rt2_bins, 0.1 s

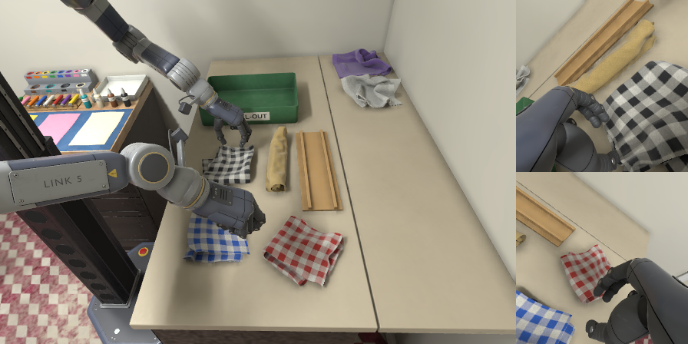R 512 -251 127, -1 10 -99, 100 6 -1, 32, tips 15 23 125, 24 70 126, 6 70 125, -10 41 66, -22 40 59. L 456 125 38, -1 0 -100, -99 13 1, 41, tips 15 -19 125, 23 -74 125, 6 -74 125, -10 -40 66, -22 -39 59. Base. Camera 602 -631 641, -8 71 -70, 100 4 -7

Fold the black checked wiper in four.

0 128 128 128 128 128 128 170 128 128 128 128 128 128 128 128 128 128 128 128 128 128 128 127 127 130 128 127 130 148 128 128 128 128 128 128 128 128 128 128 128 128 128 128 128 128 128 128
